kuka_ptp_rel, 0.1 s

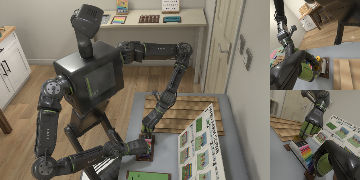R joints 50 41 -94 113 36 -18 27, 330 32 42, -2 40 -92, 41 84 36, 0, tips 21 44 80, 17 48 125, 6 44 74, -10 40 66, -22 38 60. L joints 77 57 -110 123 96 -42 -52, 282 130 70, 1 0 -100, 28 96 0, 12, tips 16 -32 124, 24 -58 126, 6 -60 125, -10 -40 60, -21 -40 54. Torso joints 469. Base. Camera 914 -488 1069, -59 51 -63, 69 72 -7

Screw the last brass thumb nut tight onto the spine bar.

L: PTP_REL {A1 0.08, A2 -3.70, A3 1.10, A4 -3.06, A5 3.43, A6 -7.06, A7 -10.43}
L: GRIP(0.0)
